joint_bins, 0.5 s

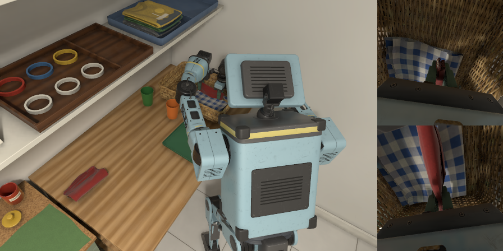R joints 127 1 -87 62 92 -94 13, 586 27 868, -1 0 -100, 74 -67 -1, 11. L joints 129 9 -93 44 95 -92 83, 681 122 868, 0 0 -100, 74 -67 0, 16. Torso joints 301. Base. Camera -498 493 1867, 65 -18 -74, -19 -98 7

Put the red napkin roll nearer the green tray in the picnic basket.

122 129 126 130 124 133 130 22 127 130 115 133 136 139 129 33 126 128 128 128
